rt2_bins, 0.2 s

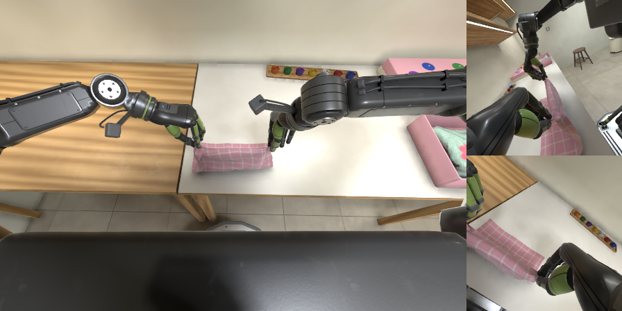R 356 -108 126, -27 10 -96, 96 3 -27, 0, tips 14 36 125, 20 49 125, 5 51 126, -13 47 122, -28 49 109. L 359 101 127, -17 -30 -94, -13 95 -28, 0, tips 14 -39 124, 22 -51 126, 4 -45 123, -13 -47 122, -28 -49 109. Base. Head 0 62. Camera 87 0 567, 47 0 -88, 0 -100 0

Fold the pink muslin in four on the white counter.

0 131 128 119 128 133 128 255 128 128 128 128 128 128 128 128 128 128 128 128 128 128 128 131 128 120 123 131 127 255 128 128 128 128 128 128 128 128 128 128 128 128 128 128 128 128 128 128 128 128
